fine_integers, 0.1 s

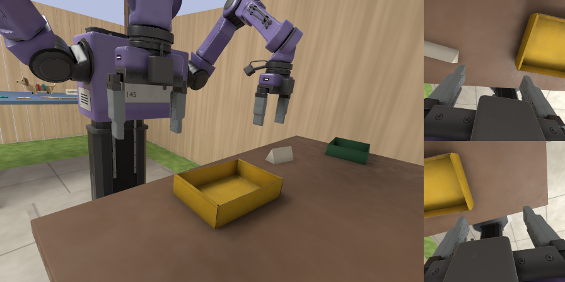R 455 -184 167, 0 0 -100, -9 -100 0, 94. L 490 174 166, 1 0 -100, -9 -100 0, 94. Base. Camera 772 -368 254, -65 71 -27, 72 69 10
45532,-18409,16666,-31353,1397,52,9400,48982,17399,16579,-31367,1452,-79,9400,0,0,0

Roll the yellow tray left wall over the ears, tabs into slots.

done
